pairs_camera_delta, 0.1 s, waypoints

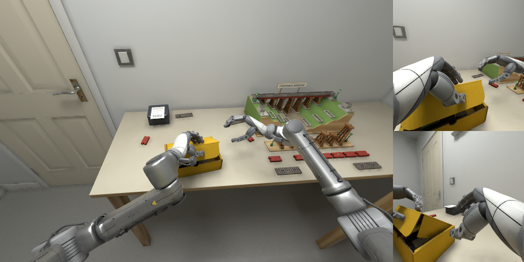R 153 7 734, -82 43 39, -39 -90 17, 54, tips 13 16 134, 25 86 135, 7 86 136, -11 87 131. L 17 62 659, 61 26 75, 16 88 -44, 31, tips 15 -27 134, 24 -72 135, 7 -76 135, -12 -81 132. Base. Camera 1479, 0 -75 -66

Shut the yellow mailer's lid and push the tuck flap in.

R: position x=-5 y=-4 z=+15 rotation rx=+8.4 ry=-1.2 rz=-15.8 grip=+4 thumb thumb_x=-1 thumb_y=-3 thumb_z=+0 index index_x=+0 index_y=+3 index_z=+0 middle middle_x=+0 middle_y=+3 middle_z=+0 ring ring_x=+0 ring_y=+3 ring_z=+0 | L: position x=+0 y=+0 z=+2 rotation rx=-0.9 ry=+0.2 rz=-0.2 grip=-14 thumb thumb_x=+0 thumb_y=-4 thumb_z=-1 index index_x=+0 index_y=-1 index_z=+0 middle middle_x=+0 middle_y=+3 middle_z=-1 ring ring_x=+0 ring_y=+1 ring_z=+0 | base forward=+0 left=+0 turn_left=+0.0
